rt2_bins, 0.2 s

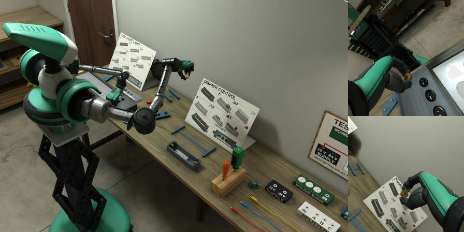R 594 -281 1289, 35 -3 -94, 88 34 32, 18, tips 15 29 124, 23 62 125, 7 63 125, -10 43 56, -22 42 51. L 377 147 950, 1 0 -100, 100 0 1, 19, tips 15 -30 124, 24 -64 125, 6 -64 126, -10 -42 56, -22 -42 51. Base. Camera -494 -1367 2232, 53 57 -62, 74 -67 2

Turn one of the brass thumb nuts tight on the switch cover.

0 128 128 128 128 128 128 248 128 128 128 128 128 128 128 128 128 128 128 128 128 128 128 128 128 128 128 128 128 196 128 129 128 128 126 128 128 126 128 128 128 128 128 128 128 128 128 128
